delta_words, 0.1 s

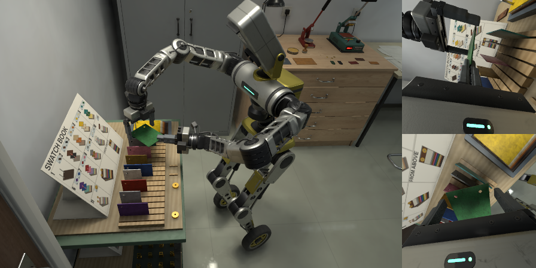R -214 755 894, 0 100 0, 64 0 77, 110. L -131 763 853, -100 0 9, 0 100 0, 2. Base. Camera 915, 3 65 76, 100 -5 0

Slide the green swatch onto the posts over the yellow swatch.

R left 1 away 1 tipaway 0 close 35 L right 0 close 2 B500500500
